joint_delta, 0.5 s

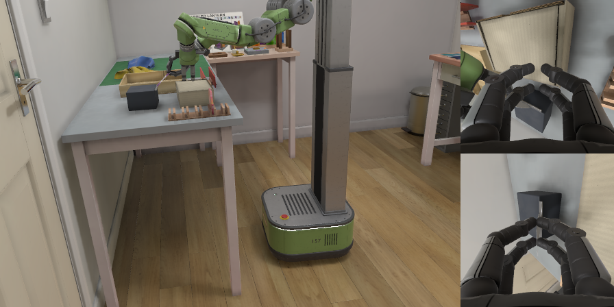R joints -38 6 34 62 127 71 23, 646 91 1036, 80 2 -60, -60 -1 -80, 0, tips 18 -7 146, 18 6 146, -18 6 145, -18 -8 146. L joints 13 5 52 47 81 -134 -44, 566 182 1026, 6 -50 -86, 1 87 -50, 8, tips 18 12 147, 18 -12 147, -18 -12 147, -18 12 146. Torso joints 844. Base. Camera 501 1908 1357, -5 -93 -38, -100 8 -6

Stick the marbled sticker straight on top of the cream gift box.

R448242567733471504491501t500501499i500498499m500498499r500505498 L500505495497498503497501t500500500i500499500m500499500r500501501 B500500500
